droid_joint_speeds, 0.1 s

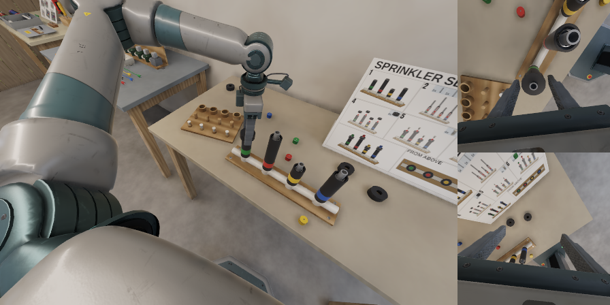R joints 142 40 -128 82 -53 96 -93, 603 -348 418, 0 0 -100, -83 -55 0, 128. L joints 110 40 -108 117 101 -79 11, 530 183 155, 0 0 -100, -89 -46 0, 66. Torso joints 647. Base. Camera 123 36 567, 56 31 -77, 48 -88 0

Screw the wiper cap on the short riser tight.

[0.00, 0.00, 0.00, 0.01, 0.00, -0.01, 0.00, 0.00, 0.10, -0.03, -0.13, 0.00, 0.05, 0.09, 2.07, 0.49, 0.003, 0.000, 0.000, 0.00]
